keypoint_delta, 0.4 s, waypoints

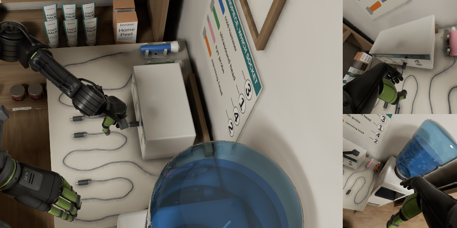R -143 931 359, 0 100 0, 100 0 -8, 96, tips 15 -12 123, 21 106 124, 4 106 125, -13 107 122, -28 104 102. L -27 1216 696, -7 99 -15, -58 -16 -80, 26, tips 15 -26 124, 21 -67 125, 4 -67 125, -12 -68 121, -28 -70 109. Base. Camera 1309, 10 84 53, 99 -12 0

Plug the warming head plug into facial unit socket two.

R500500500 L469502431479505557508498491t500500500i500500501m500499500r500500500l500500500 B500500500
